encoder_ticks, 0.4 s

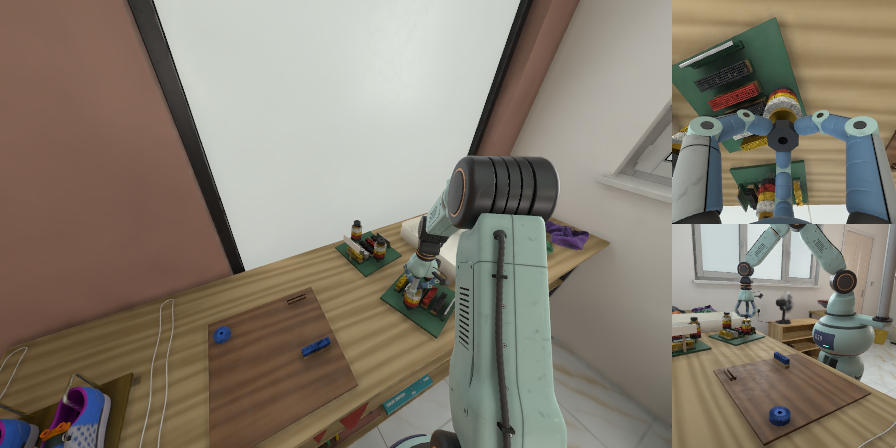R joints 38 33 103 5 41 -101, 387 -305 141, -1 1 -100, 50 87 0, 28, tips 0 -22 132, 19 10 132, -19 10 131. Torso joints 311. Base. Camera 48 172 780, 73 -36 -58, -44 -90 0
2476,2425,3222,2100,2509,896,28,0,-22,132,19,10,132,-19,10,131,311,0,0,2048

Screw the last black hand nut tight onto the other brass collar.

2476,2428,3223,2100,2505,896,13,0,-16,129,10,4,126,-10,4,126,311,0,0,2048
